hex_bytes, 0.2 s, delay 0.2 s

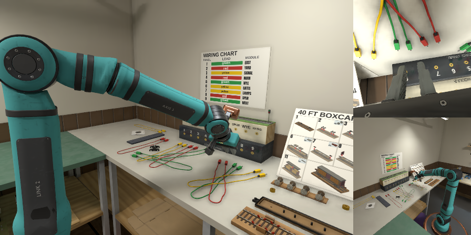R 229 327 826, 42 73 54, -78 0 62, 21. Camera 417, 0 21 98, 100 0 0

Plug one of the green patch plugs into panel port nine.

800801800800800800D03
